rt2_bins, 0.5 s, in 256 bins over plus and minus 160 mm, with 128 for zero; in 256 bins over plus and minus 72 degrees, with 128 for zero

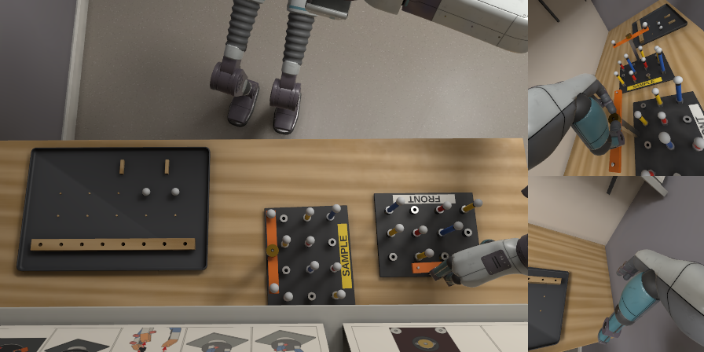R 734 -474 317, 0 0 -100, 98 -20 0, 119, tips 21 -14 152, 30 130 154, 6 130 155. L 658 587 152, 0 0 -100, -64 77 0, 7, tips 24 -38 133, 26 -77 135, 9 -54 82. Camera 854 236 1154, -26 -7 -96, -29 96 0

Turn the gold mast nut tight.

0 128 128 128 128 128 128 0 128 128 128 128 128 128 128 128 128 129 127 128 128 128 112 231 128 134 129 128 123 129 128 128 129
